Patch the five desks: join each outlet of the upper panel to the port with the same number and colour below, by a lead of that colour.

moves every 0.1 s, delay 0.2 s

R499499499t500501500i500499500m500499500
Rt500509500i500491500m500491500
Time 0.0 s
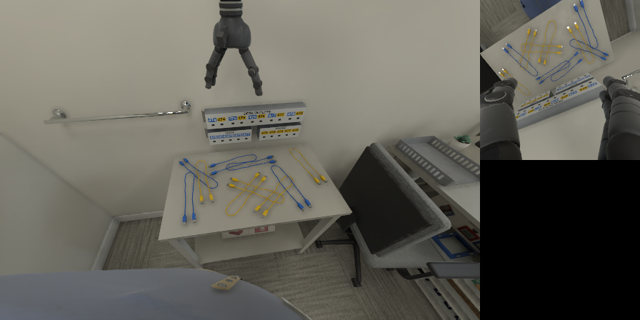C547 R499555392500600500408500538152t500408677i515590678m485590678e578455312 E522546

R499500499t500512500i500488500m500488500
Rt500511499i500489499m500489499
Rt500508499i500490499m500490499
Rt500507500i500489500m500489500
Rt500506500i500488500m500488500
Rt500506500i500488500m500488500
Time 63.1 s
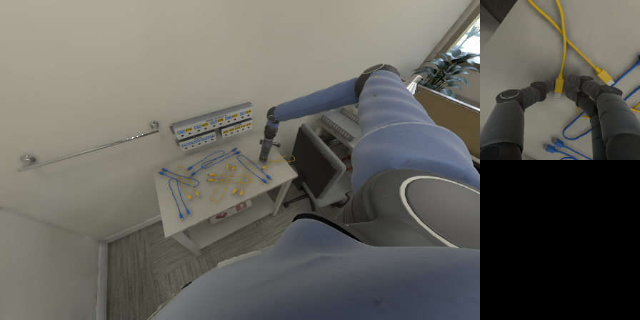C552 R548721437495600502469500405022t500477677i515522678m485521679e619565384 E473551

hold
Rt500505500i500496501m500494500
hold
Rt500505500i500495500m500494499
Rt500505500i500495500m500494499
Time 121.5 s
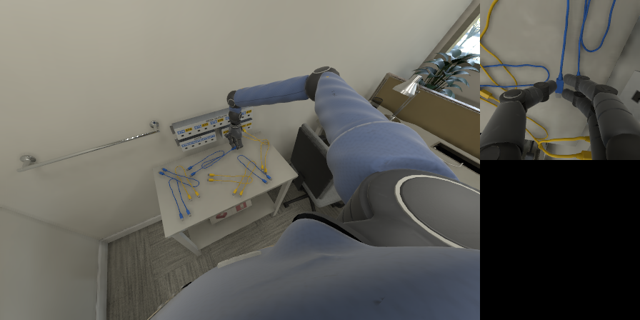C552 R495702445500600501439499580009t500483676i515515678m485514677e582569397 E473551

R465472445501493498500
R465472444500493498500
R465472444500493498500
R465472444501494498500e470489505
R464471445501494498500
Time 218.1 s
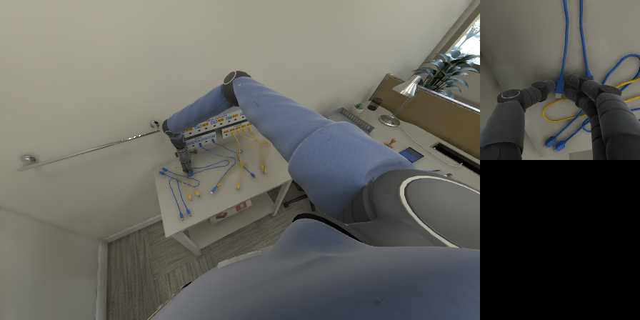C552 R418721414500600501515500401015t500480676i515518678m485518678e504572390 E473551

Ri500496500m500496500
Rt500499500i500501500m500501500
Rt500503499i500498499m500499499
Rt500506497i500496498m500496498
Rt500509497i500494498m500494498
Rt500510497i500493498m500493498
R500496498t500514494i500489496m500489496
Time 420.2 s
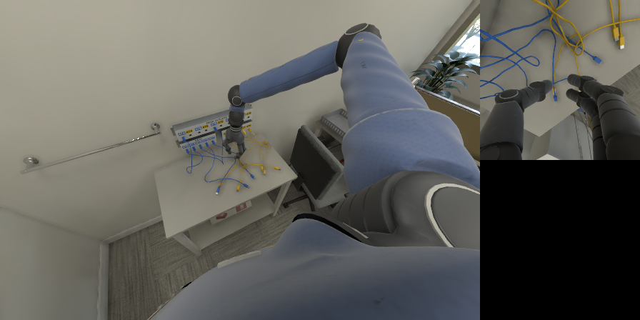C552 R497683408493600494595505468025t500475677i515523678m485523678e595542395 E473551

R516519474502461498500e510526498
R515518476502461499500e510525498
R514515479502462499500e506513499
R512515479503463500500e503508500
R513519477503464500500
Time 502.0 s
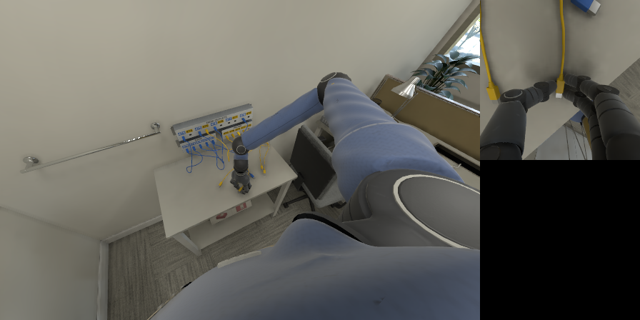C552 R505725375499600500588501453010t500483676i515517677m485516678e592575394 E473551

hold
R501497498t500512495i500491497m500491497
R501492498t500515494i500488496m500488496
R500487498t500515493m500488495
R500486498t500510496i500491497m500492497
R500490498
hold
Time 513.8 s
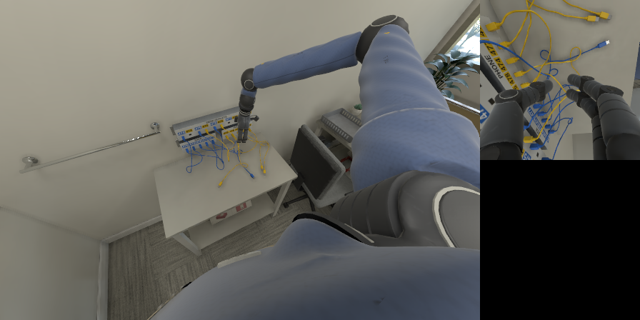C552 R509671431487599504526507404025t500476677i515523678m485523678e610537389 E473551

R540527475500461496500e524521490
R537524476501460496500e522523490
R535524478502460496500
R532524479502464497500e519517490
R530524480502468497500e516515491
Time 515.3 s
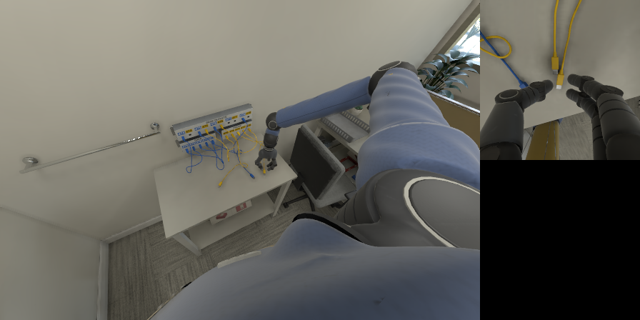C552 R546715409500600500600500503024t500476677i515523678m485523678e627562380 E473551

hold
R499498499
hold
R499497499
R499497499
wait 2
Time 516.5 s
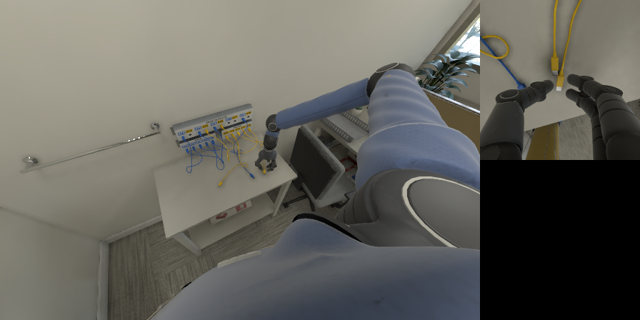C552 R547719409500600500600500503021t500478676i515521678m485521678e626564381 E473551

R500512498t500500501i500500501m500499500
R500507499e500508499
Rt500499500i500501500m500500501e502507498
R501503499t500504499i500497499m500497499
Rt500506498i500495499m500495499
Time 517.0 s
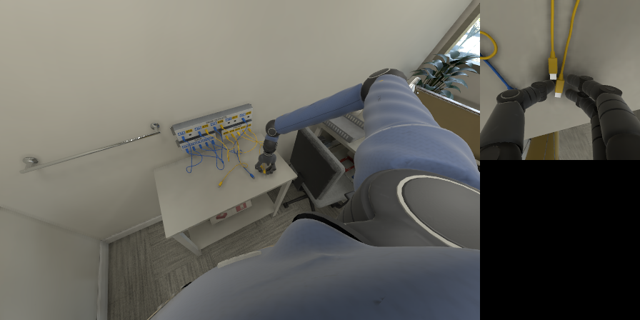C552 R547725409500600500600500503019t500479677i515521678m485521678e625568381 E473551

Rt500505499m500496499
hold
Rt500497501i500502501m500502501
R500501498t500498501i500501501
R500497498t500499500i500501500m500501500
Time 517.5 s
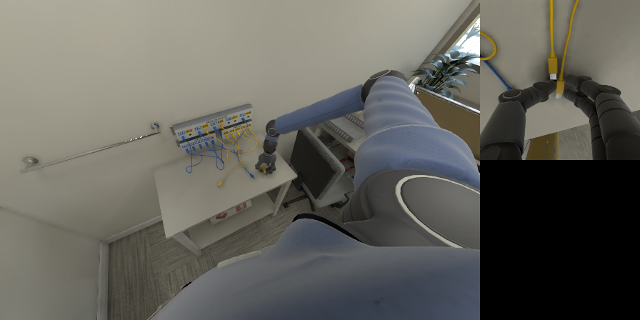C552 R547725409500600500600500503013t500482675i515518677m485517677e625568381 E473551

R500492498
R500492499t500499500i500501500
R500495500t500498500i500501500m500502500
R500499499t500497501i500502501
R499501499t500497501m500503501
R499504499i500502501
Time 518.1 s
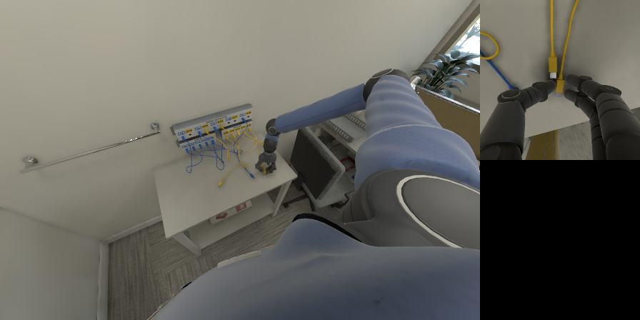C552 R547723409500600500600500503015t500481675i515519677m485519677e626567380 E473551

R500504499
R500502499t500499500
hold
R500501499
Ri500502500
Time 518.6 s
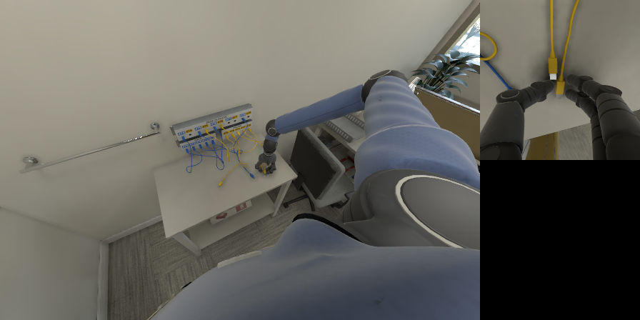C552 R547724409500600500600500503020t500478676i515520678m485521678e625568381 E473551

Rt500503501i500497501m500497501
Ri500496500m500496500
Rt500504500
Rt500505500i500495500m500495500
Rt500505500i500495500m500495500
Rt500505500
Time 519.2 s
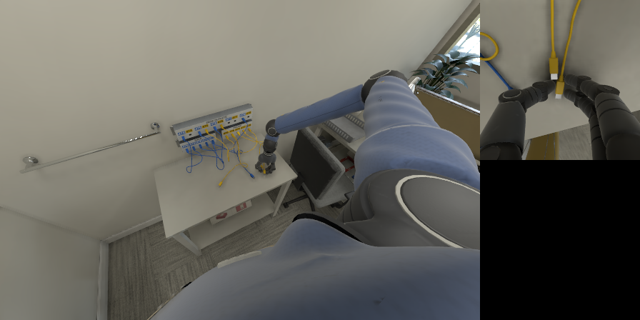C552 R547724410500600500600500503013t500481677i515517678m485517678e625568381 E473551

Rt500501500i500499500m500499500
Rt500504498i500497499m500498499
Rt500508497i500495498m500495498
Rt500510496i500494497m500494497
hold
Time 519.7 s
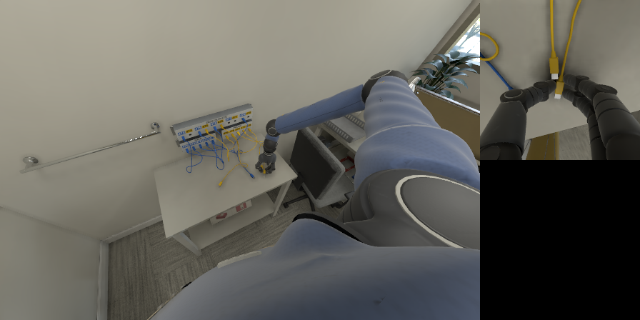C552 R547724410500600500600500503009t500482677i515514678m485515678e626568381 E473551

R501501498i500494498m500494498
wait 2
Rt500504499i500497499m500497499
Rt500501500i500501500m500501500
Rt500498500i500502500m500502500
Rt500497500i500503500m500503500
hold
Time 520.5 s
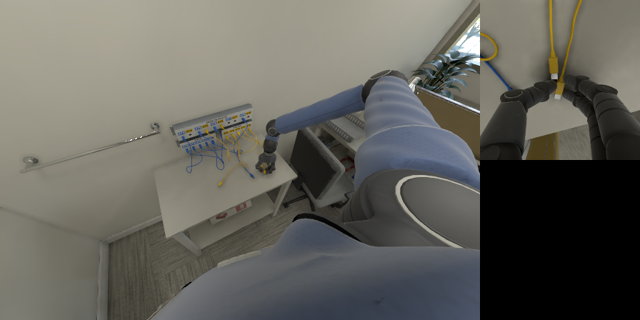C552 R547724410500600500600500503010t500483676i515515678m485516678e626568381 E473551

hold
R500500498t500497500i500502500
R500498498t500497501m500502501
R500497497t500497501i500502501
R499497496m500502500
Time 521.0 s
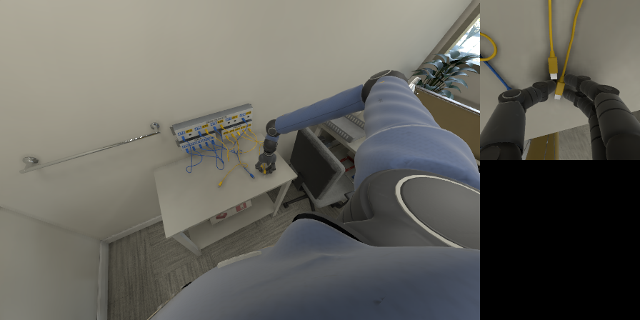C552 R547724409500600500600500503014t500480676i515517677m485517677e625568381 E473551

R499499496t500501500i500501500
R499501497t500501500i500501500m500501500
R500501499
hold
Rt500499500
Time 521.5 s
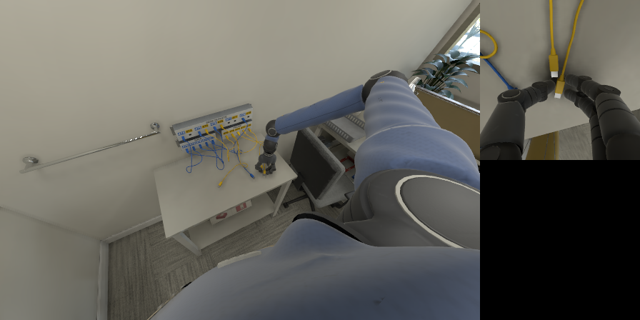C552 R547724409500600500600500503016t500480676i515519678m485519678e626568381 E473551

hold
hold
Rt500504501i500496501m500496501
hold
Ri500496500m500495500
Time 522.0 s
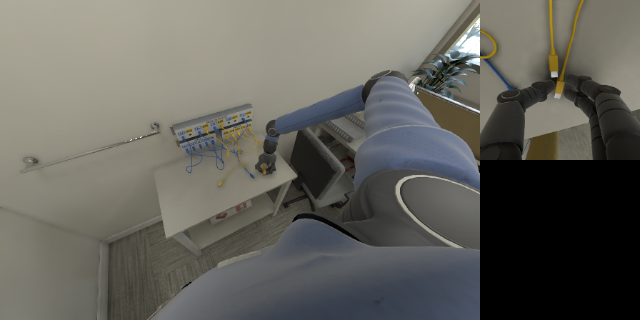C552 R547724409500600500600500503016t500480676i515518678m485518678e626568381 E473551

Rt500501500i500499500m500494500
R500502498t500503499i500498499m500498499
Rt500506497i500495498m500496498
Rt500510496i500493497m500495497
Rt500510496i500492497m500493497
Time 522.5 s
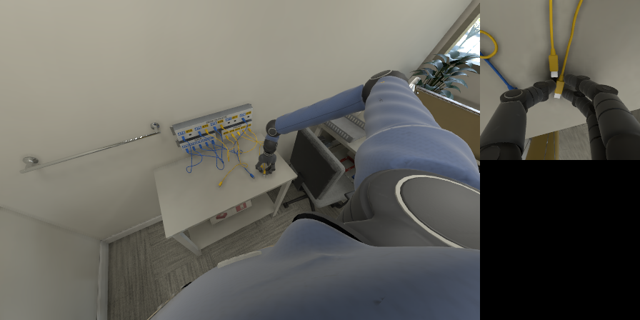C552 R547724409500600500600500503010t500482677i515516678m485514678e626568381 E473551

Ri500493498
Rm500494498
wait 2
R500496499t500513495i500490496m500490496
R500490499t500517493i500487495m500488495
R500486499t500514495i500488496m500489496
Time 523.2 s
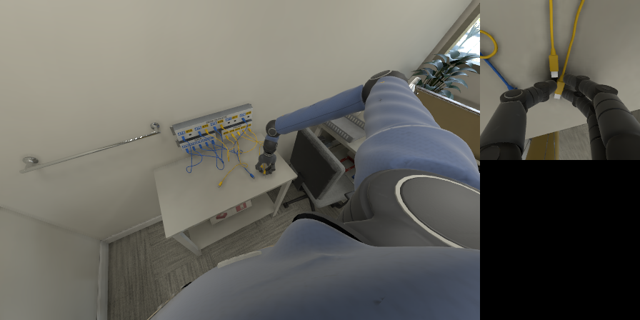C552 R547724409500600500600500503008t500483676i515515678m485514678e626568380 E473551

R500486498t500511496i500491497m500491497
R499490498
hold
hold
hold
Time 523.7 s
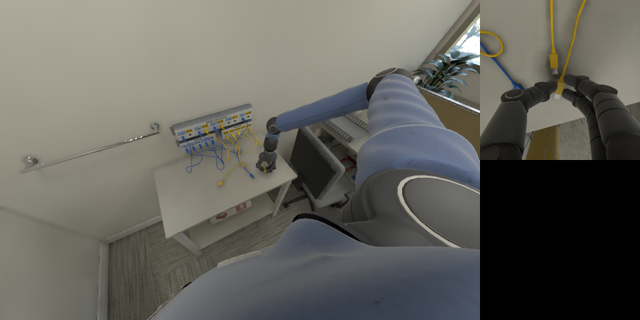C552 R547719408500600500600500503008t500484676i515515678m485514678e627566380 E473551

hold
hold
hold
R501499499
hold
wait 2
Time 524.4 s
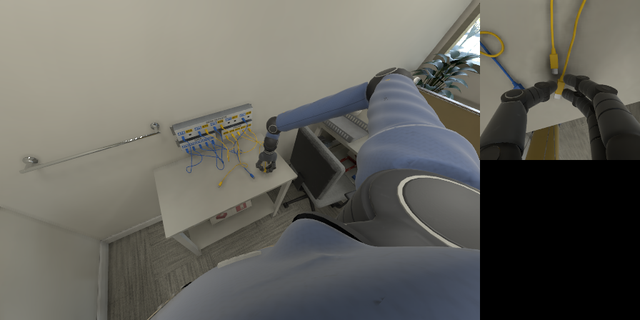C552 R547720408500600500600500503008t500484676i515515678m485514678e628566379 E473551

R499502498
R499506498
R500509499
R500508499
R499504498e497500502
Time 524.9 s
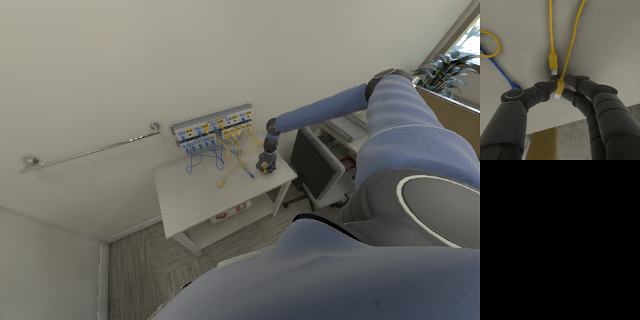C552 R547722408500600500600500503008t500484676i515515678m485514678e627567380 E473551

hold
R499498499
hold
hold
Rt500507497i500495498m500495498
Rt500499499i500502499m500503499
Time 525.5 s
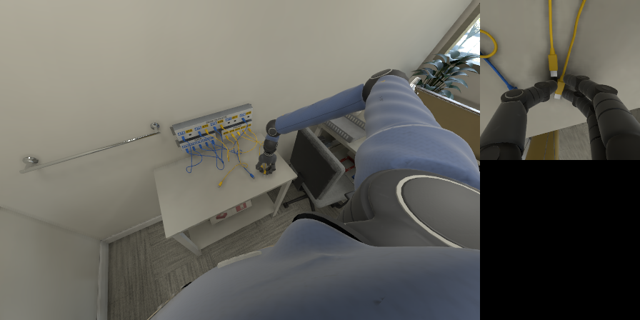C552 R547724408500600500600500503008t500484676i515515678m485514678e626567380 E473551

Rt500493500i500507500m500508500
Rt500492500i500507500m500508500
Rt500493501i500506501
Rt500497500i500503500
Ri500501500
hold
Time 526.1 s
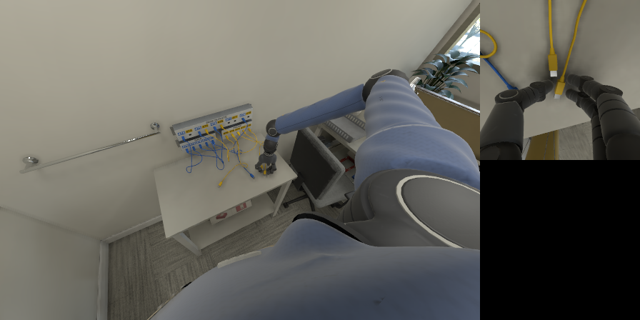C552 R547724408500600500600500503024t500476676i515523678m485523678e626567380 E473551

hold
R500498499
R500492499
R499486499
R499481499497500500500
R499479499495500500500
R499478500494500500500
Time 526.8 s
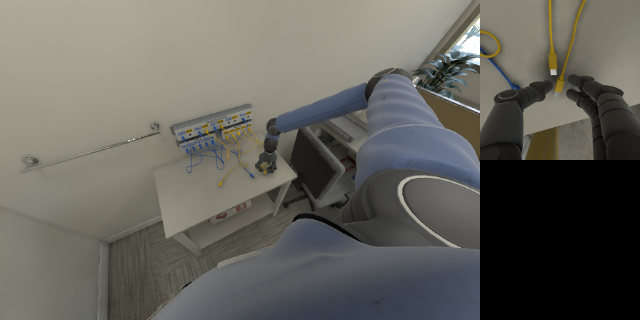C552 R547719408500600499600500503024t500476676i515523678m485523678e627565380 E473551

R499481500493500500500
R499488500
hold
hold
R501508496504504499500t500502500i500498500m500498500
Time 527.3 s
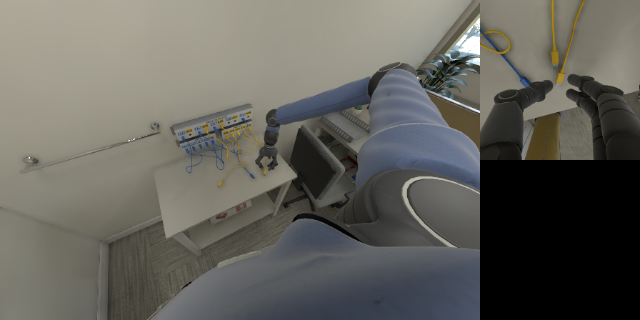C552 R547712408500600491600500503024t500476676i515523678m485523678e627562380 E473551

R502517494507508499500t500501500
R502520493507508500500t500502500
R501517496505505500500i500498500
R501515497t500505499i500496499m500496499
R500513498501501500500t500500501i500499500m500499500
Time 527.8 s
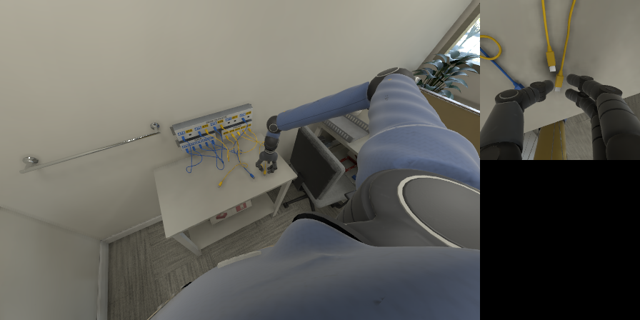C552 R548720407500600499600500493021t500477676i515521678m485521678e628567379 E473551

R500508498t500503499i500497499m500497499
Rt500498501i500502501m500501501e498501501
hold
hold
Rm500501500
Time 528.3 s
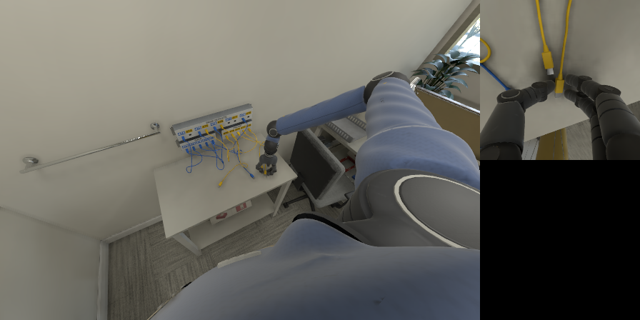C552 R548725407500600500600500493017t500479676i515519678m485520678e627568380 E473551

Ri500503500
Rm500501500
R499498499t500497500i500504500m500502500
R499496499t500497501m500501500
R499494499i500501500
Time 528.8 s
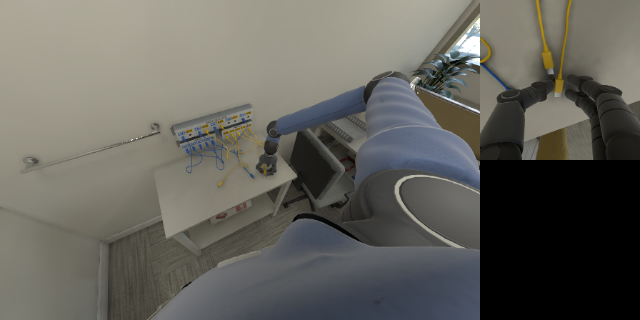C552 R548725407500600500600500493020t500478676i515522678m485521678e627568380 E473551

R500494499t500500501i500499500
R500497500t500501499
R500500499t500501499
R499502499
R500503499
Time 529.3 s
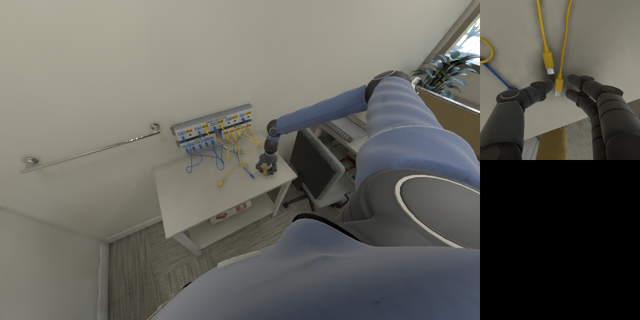C552 R548724407500600500600500493022t500477677i515522678m485521678e627568379 E473551

R500504499
hold
R500502499
hold
hold
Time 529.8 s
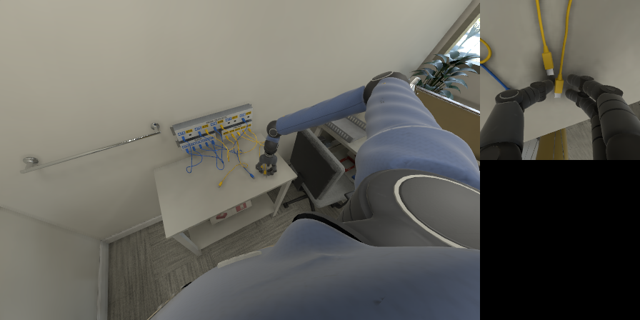C552 R548725407500600500600500493022t500477676i515522678m485521678e627569380 E473551

Rt500504500i500496500m500496500
hold
Rm500495500
R500502498t500504500i500496500m500496500
Ri500496500m500496500
Rt500504500m500496500
Rt500499500i500501500m500496500
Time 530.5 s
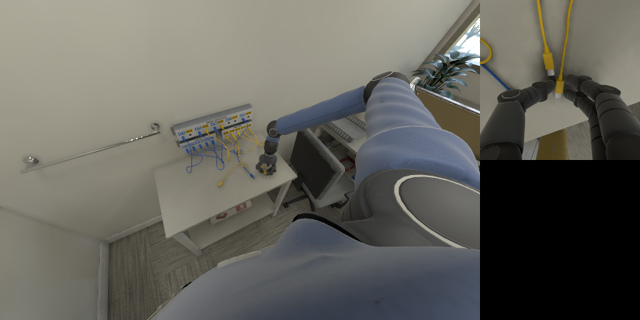C552 R548725408500600500600500493013t500481676i515517678m485516678e627569380 E473551

Rt500502500i500499500m500499500
Rt500505498i500497499m500497499
R501502498t500509497i500494498m500496498
hold
Ri500494498m500495498
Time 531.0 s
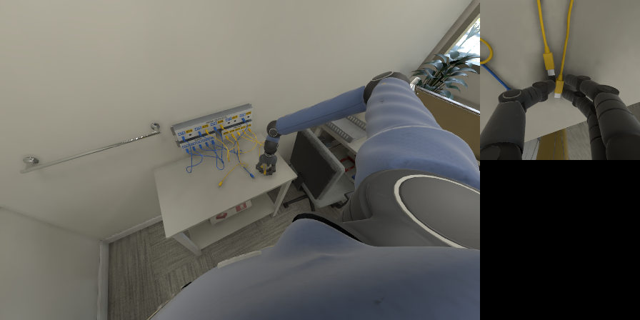C552 R548725408500600500600500493011t500481676i515516678m485514678e627569380 E473551

hold
hold
R501496498t500512495i500491497m500491497
R501491498t500516494i500488496m500489496
R500486499t500513495i500490497m500490497
R499486499t500510496i500492497m500493497
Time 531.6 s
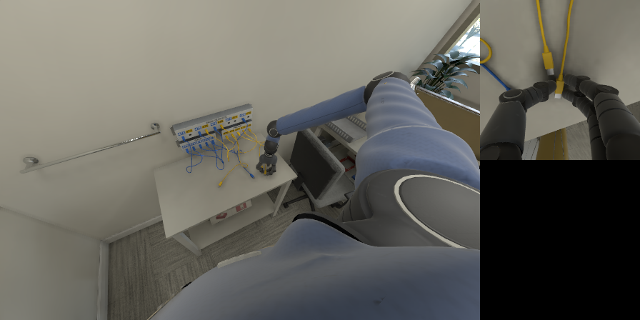C552 R548724407500600500600500493009t500482676i515515677m485514677e627569379 E473551

R499490498
R500496498
hold
hold
R500493499
R500487499
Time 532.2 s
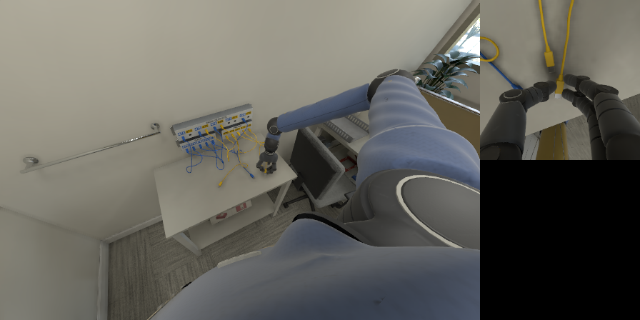C552 R548720407500600500600500493009t500483676i515515677m485514677e629567379 E473551

R499482499e503492499
R498478499e504488499
R497470499
R493463500500502500500
R482461501500511499500t500511496i500491497m500492497
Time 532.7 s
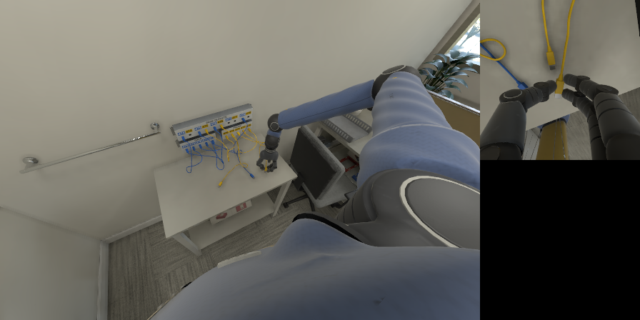C552 R548712407500600500600500493009t500483676i515515677m485514677e631561377 E473551

R470463503500521498500t500513495i500490496m500490496
R459469504499525498500t500514494i500488496m500489496
R454474505499526499500t500515493i500488495e465493521
R454478505499530499500t500516493i500487495m500488495
R454479505499535498500
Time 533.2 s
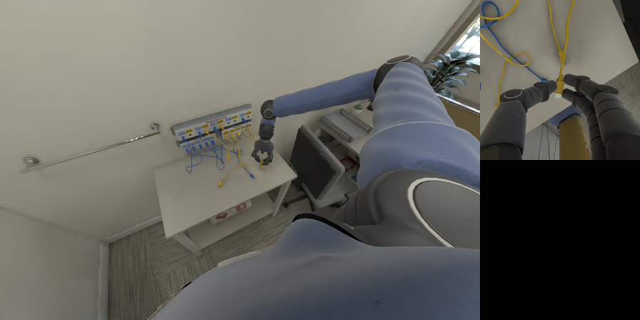C552 R534694409501600500593499463009t500483676i515515677m485514677e622556384 E473551

R451479505499536498500
R446478506499536499500
R445477507499535499500
R444477506499535499500e456497515
R444477506499535500500e455490514
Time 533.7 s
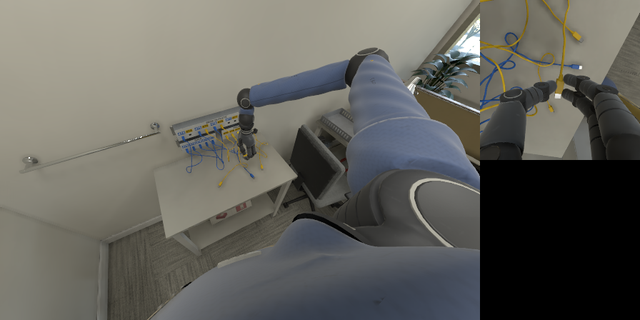C552 R508683412502600497554496416009t500483676i515515677m485514677e601556393 E473551

R445477506499535500500e454485513
R445477506499535500500e452478511
R446477506499535500500e455481509
R451479506499537501500e463492505
R455481505499537501500e470500504
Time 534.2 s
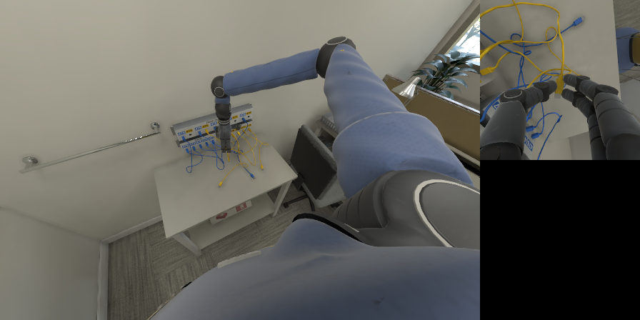C552 R479671416499600494492494400009t500483676i515515677m485514677e576546399 E473551

R455482504499532501500e465491503
R451481504499525501500e457489502
R445483506500527501500e456497502
R445492506500530501500e458509501
R454500508500527501500
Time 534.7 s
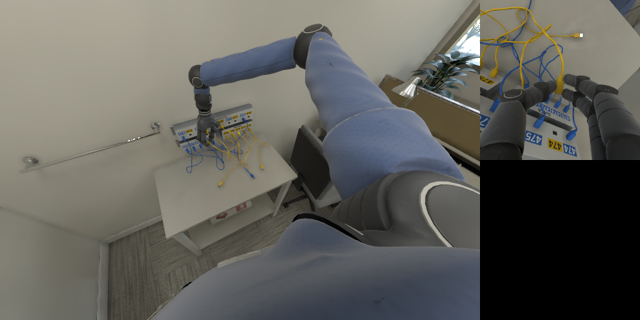C552 R456663419495600494443492419009t500483676i515515677m485514677e560543400 E473551

R467509510500519501500
R479511515501510501500
R487513517t500514495i500489496m500490497
R491510516t500515494i500487495m500489496
R492507513
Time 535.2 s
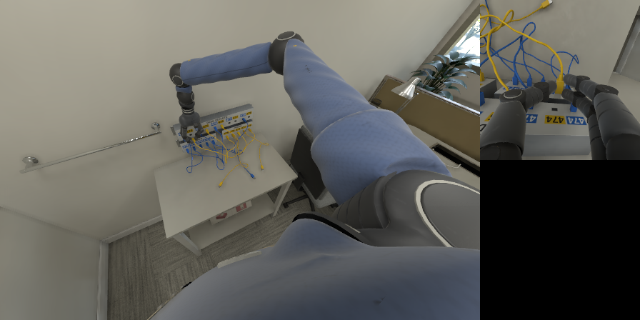C552 R435665425492600496415491447009t500483676i515515677m485514677e543548400 E473551

R495502508t500511496i500491497m500492497
Rt500510496
hold
hold
hold
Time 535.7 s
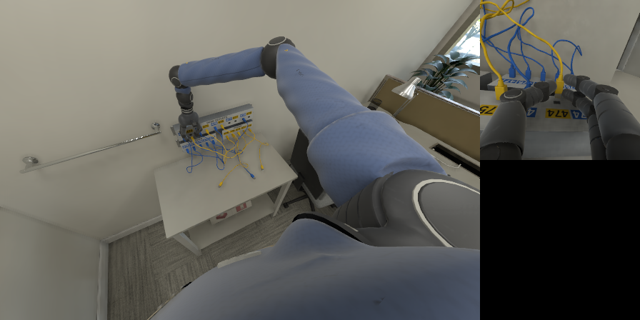C552 R432668431491600496415491448009t500483676i515515678m485514678e538551400 E473551

R499497500
R497496501500501500500
R497496502
R497498503
R497498504500499500500
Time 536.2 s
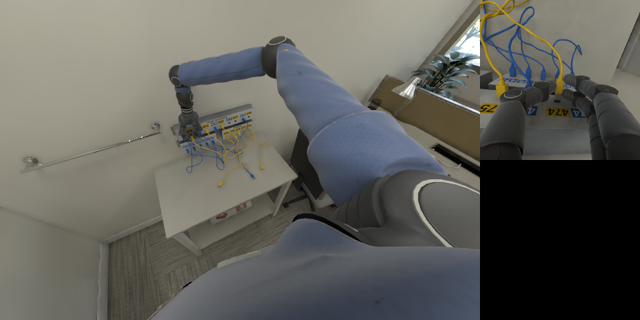C552 R431668432491600496415490448009t500483676i515515678m485514678e537551400 E473551

R497499505
R497498505501498500500
R497498505501497500500
Rt500512495i500490496m500491497
R499498501500499500500t500514494i500488495m500489496
